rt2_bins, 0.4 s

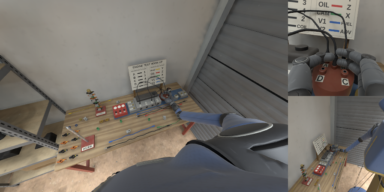R 836 -543 124, 100 7 1, 6 -100 5, 3, tips 0 -15 158, 15 9 161, -15 12 159. Base. Camera 125 -33 1012, 62 -21 -75, -33 -94 0

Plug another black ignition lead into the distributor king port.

0 129 128 130 128 128 128 255 128 128 128 128 128 128 128 128 128 128 128 128
